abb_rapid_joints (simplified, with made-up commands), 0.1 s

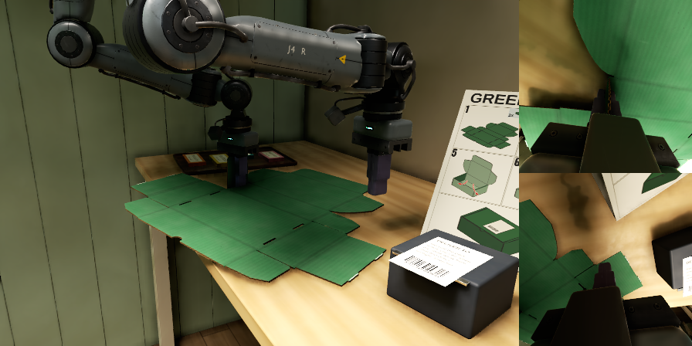R joints 3 1 -4 85 -15 -87 20, 445 -204 104, 1 0 -100, -1 -100 0, 0. L joints -11 6 -20 90 -7 -78 50, 324 147 37, 0 1 -100, 39 -92 -1, 6. Torso joints 631. Base. Camera -31 -716 322, 41 87 -28, 90 -43 0
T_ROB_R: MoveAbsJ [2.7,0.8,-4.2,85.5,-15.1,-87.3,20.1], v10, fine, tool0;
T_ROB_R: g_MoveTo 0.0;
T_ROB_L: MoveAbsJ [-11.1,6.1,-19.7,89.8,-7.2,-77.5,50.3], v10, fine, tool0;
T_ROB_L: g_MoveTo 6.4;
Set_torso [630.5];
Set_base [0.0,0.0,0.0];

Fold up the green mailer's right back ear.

T_ROB_R: MoveAbsJ [3.2,0.6,-4.6,84.7,-15.2,-88.0,20.0], v60, fine, tool0;
T_ROB_L: MoveAbsJ [-5.7,4.9,-18.4,82.6,-11.8,-75.6,45.1], v300, fine, tool0;
T_ROB_L: g_MoveTo 0.0;
